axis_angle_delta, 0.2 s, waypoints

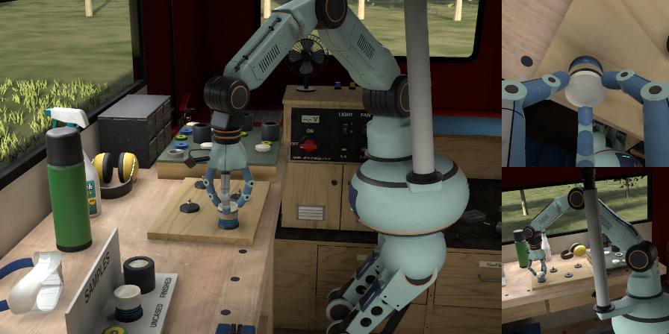R 370 434 77, 0 -1 -100, 3 -100 1, 40, tips 0 -28 146, 24 14 146, -24 14 146. Base. Camera 184 1693 609, 10 -94 -33, -99 -11 0

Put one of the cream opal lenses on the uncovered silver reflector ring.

position: 0.0 0.0 -0.5; gripper: 2.5; thumb: 0.0 0.7 -0.2; index: -1.0 -0.6 -0.3; middle: 1.0 -0.6 -0.4
base: 0.0 0.0 0.0
